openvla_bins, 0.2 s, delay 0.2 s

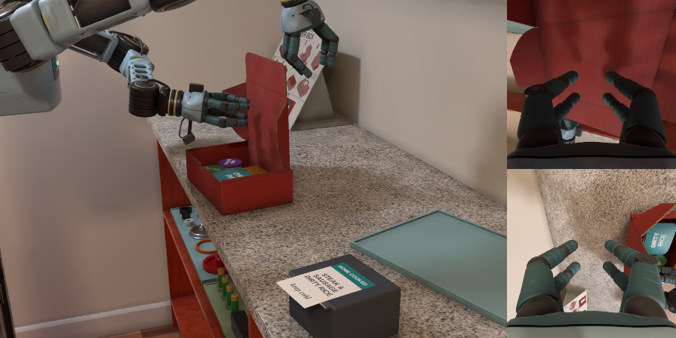R 128 -215 1276, 32 86 40, -90 41 -17, 36, tips 19 -26 131, 19 26 131, -19 26 131, -19 -26 131. L -26 -128 1385, 99 13 5, 0 -33 94, 36, tips 18 26 131, 19 -26 131, -19 -26 131, -19 26 131. Base. Camera 1389, -3 -94 -33

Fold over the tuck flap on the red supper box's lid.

122 123 147 126 126 128 83 128 128 128 128 128 128 128 128 128 128 128 128 128 128 129 128 128 128 82 128 128 128 128 128 128 128 128 128 128 128 128 128 128 128
